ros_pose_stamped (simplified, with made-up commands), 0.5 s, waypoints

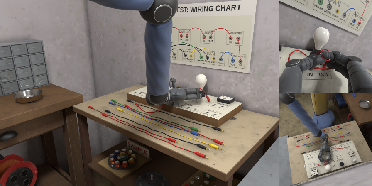R 1034 -404 80, 91 -41 -10, -37 -89 26, 0, tips 0 -9 159, 15 0 157, -15 14 162. Base. Camera -93 -909 496, 75 58 -32, 60 -80 -4
pose: {position: {x: 1.0343, y: -0.4038, z: 0.0796}, orientation: {x: 0.740, y: -0.057, z: 0.631, w: 0.227}}
gripper: {position: 0.0000}
thumb: {thumb_x: 0.0000, thumb_y: -0.0094, thumb_z: 0.1595}
index: {index_x: 0.0152, index_y: 0.0001, index_z: 0.1572}
middle: {middle_x: -0.0152, middle_y: 0.0135, middle_z: 0.1619}
base: {forward: 0.0000, left: 0.0000, turn_left: 0.000}

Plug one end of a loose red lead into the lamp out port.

pose: {position: {x: 1.0341, y: -0.4038, z: 0.0733}, orientation: {x: 0.741, y: -0.057, z: 0.630, w: 0.225}}
gripper: {position: 0.0002}
thumb: {thumb_x: 0.0000, thumb_y: 0.0086, thumb_z: 0.1464}
index: {index_x: 0.0152, index_y: -0.0063, index_z: 0.1528}
middle: {middle_x: -0.0152, middle_y: -0.0075, middle_z: 0.1509}
base: {forward: -0.0001, left: 0.0000, turn_left: 0.000}
